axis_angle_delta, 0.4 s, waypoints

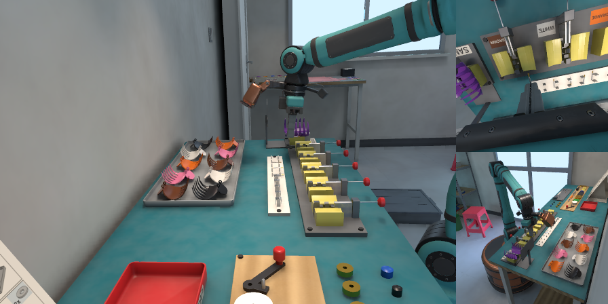R 311 -388 85, 9 -4 -99, 40 92 0, 1. Camera 826 580 365, -29 -91 -29, -95 32 -5

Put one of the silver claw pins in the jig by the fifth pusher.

position: -6.7 0.3 -0.4; rotation: 0.36 0.92 -0.18 5.3; gripper: 0.0
